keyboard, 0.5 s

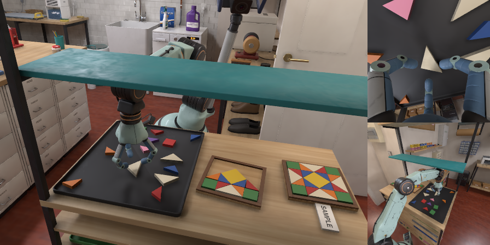R -137 515 697, 0 100 0, 43 0 -90, 48, tips 0 -32 133, 27 16 132, -28 16 133. Base. Camera 547, 2 47 88, 100 -4 0

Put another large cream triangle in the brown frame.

> f18 q1 x19 thumb 0 8 0 index -6 -3 0 middle 6 -3 0
